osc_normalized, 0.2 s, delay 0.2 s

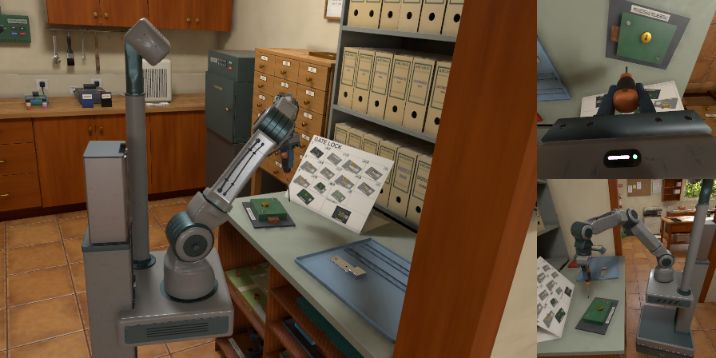R 454 408 230, 13 0 -99, -30 95 -3, 32. Base. Camera -33 -1119 750, 25 91 -35, 97 -24 7

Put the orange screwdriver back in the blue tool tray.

[0.065, -0.348, -0.022, 0.008, -0.119, -0.249, 0.48, 0.000, 0.000, 0.000]
